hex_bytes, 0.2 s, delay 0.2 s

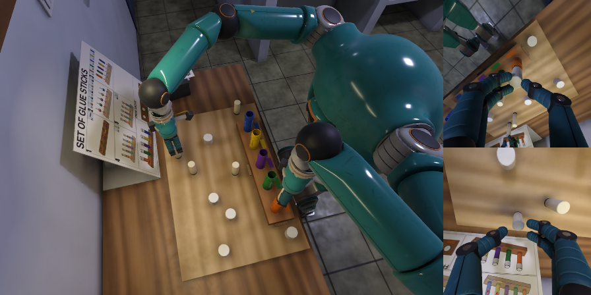R -167 683 399, 1 100 -1, 38 -1 -92, 31, tips 0 -25 145, 12 23 146, -12 24 146. L 152 586 204, -1 100 0, -46 0 -89, 12, tips 0 15 144, 12 -16 146, -12 -13 146. Base. Camera 780, -1 87 49, 100 1 0

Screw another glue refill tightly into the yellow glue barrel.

800800800800800800C088008008008008008008008008007FD800825800800800FFB800800800800800800800800800800800800
